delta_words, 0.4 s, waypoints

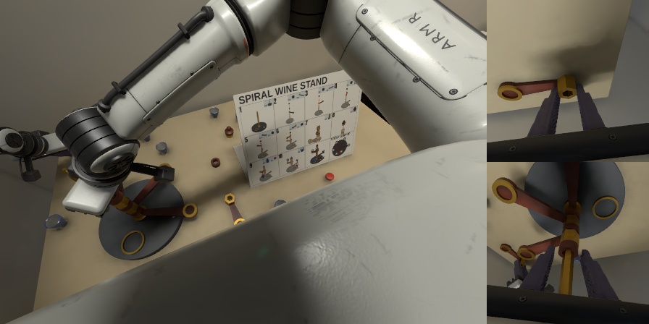R -308 377 150, -54 84 7, -12 0 -99, 47. L -613 519 379, -22 84 50, -92 0 -40, 30. Base. Head -23 57. Camera 546, 0 84 54, 100 0 0

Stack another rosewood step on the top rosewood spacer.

R right 45 up 17 away 15 tipaway 0 L right 19 up 50 near 11 cw 12 close 29
